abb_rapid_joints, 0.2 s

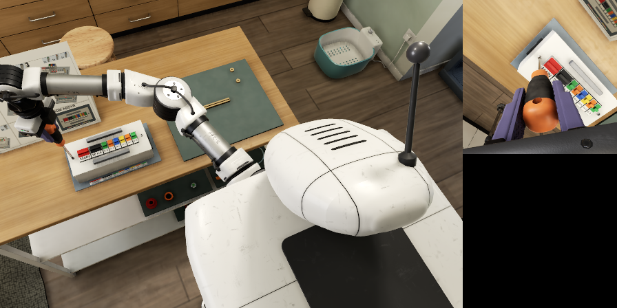R joints -13 101 -84 61 -83 102 17, 694 445 241, -1 -2 -100, 86 -52 0, 31. Torso joints 645. Base. Camera 74 230 1118, 38 -24 -89, -40 -91 8
MoveAbsJ [-13.5,100.9,-84.5,61.0,-82.6,101.6,16.9], vmax, fine, tool0;
g_MoveTo 31.0;
Set_torso [644.9];
Set_base [0.0,0.0,0.0];

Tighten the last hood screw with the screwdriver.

MoveAbsJ [-13.4,101.3,-85.6,60.5,-81.3,100.8,47.3], vmax, fine, tool0;
g_MoveTo 21.3;
Set_base [-0.1,0.0,0.0];
